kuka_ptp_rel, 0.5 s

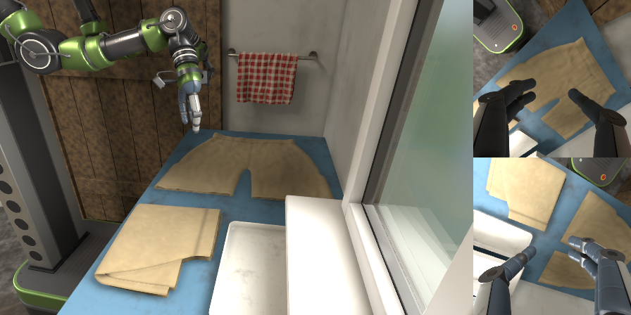R joints -11 28 78 -35 -88 -117, 665 -166 310, 1 2 -100, -55 83 1, 49, tips 0 -34 146, 12 33 147, -12 33 147. L joints -10 12 102 -37 -89 -131, 570 209 314, 1 7 -100, 68 73 6, 50, tips 0 34 145, 12 -33 147, -12 -33 147. Torso joints 806. Base. Camera 909 -847 597, -15 86 -48, 98 18 2

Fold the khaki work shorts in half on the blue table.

R: PTP_REL {A1 -0.12, A2 0.45, A3 -0.45, A4 -0.43, A5 0.03, A6 -0.66}
R: GRIP(49.9)
L: PTP_REL {A1 0.02, A2 -0.25, A3 0.57, A4 -0.09, A5 -0.03, A6 -0.96}
L: GRIP(49.8)
